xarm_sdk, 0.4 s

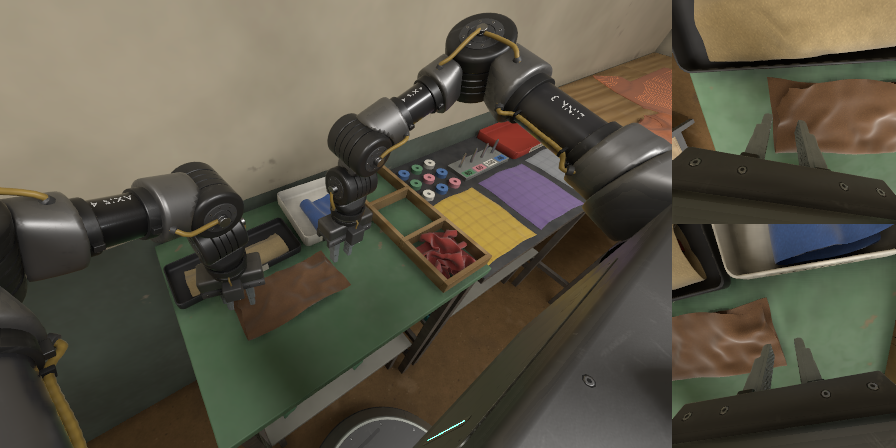R 477 -110 54, -1 5 -100, -3 -100 -5, 28. L 505 128 42, 0 1 -100, -33 -95 -1, 32. Base. Camera 161 175 615, 52 -43 -74, -60 -80 5
right.set_servo_cartesian([477.0, -109.5, 53.9, -177.3, 0.4, -1.7])
right.set_gripper_position(219)
left.set_servo_cartesian([505.2, 128.1, 42.0, -179.6, 0.1, -19.0])
left.set_gripper_position(243)
base.move(0.0, 0.0, 0.0)

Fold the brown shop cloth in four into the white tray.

right.set_servo_cartesian([475.6, -90.4, 45.1, -177.3, 0.4, -1.7])
right.set_gripper_position(242)
left.set_servo_cartesian([487.1, 139.4, 40.9, -182.1, 0.0, -5.3])
